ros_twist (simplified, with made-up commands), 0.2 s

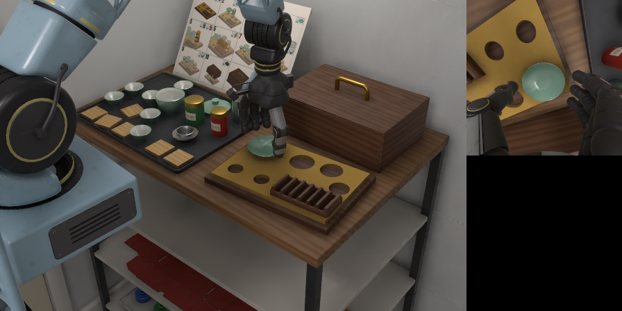R 684 110 72, 1 2 -100, 35 94 2, 102, tips 0 -64 176, 30 61 178, 0 62 178, -30 61 178. Base. Camera -198 -745 838, 56 62 -56, 73 -68 -3

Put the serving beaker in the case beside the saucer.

twist: {linear: {x: 0.010, y: 0.019, z: 0.089}, angular: {x: 0.00, y: 0.00, z: 0.00}}
gripper: {position: 0.098}
thumb: {thumb_x: 0.000, thumb_y: 0.015, thumb_z: 0.000}
index: {index_x: 0.000, index_y: -0.018, index_z: 0.000}
middle: {middle_x: 0.000, middle_y: -0.015, middle_z: 0.000}
ring: {ring_x: 0.000, ring_y: -0.021, ring_z: 0.000}
cmd_vel: {linear: {x: 0.000, y: 0.000}, angular: {z: 0.00}}
